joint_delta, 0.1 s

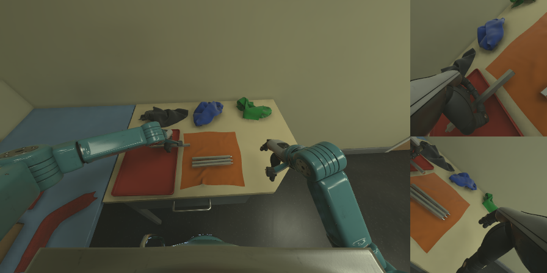R joints 3 22 -12 138 9 -95 24, 382 -223 953, 0 0 -100, 100 0 0, 96, tips 15 -12 123, 21 106 124, 4 106 125. L joints 59 34 -84 88 30 -62 72, 522 165 841, -9 -1 -100, -99 -6 9, 3, tips 18 -33 106, 18 -59 108, 7 -44 63. Torso joints 378. Base. Head 0 52. Camera 121 0 1428, 62 0 -78, 0 -100 0

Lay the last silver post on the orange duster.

L502463496494499471516497t500496498i501506497m500500500 B500500500 E500500
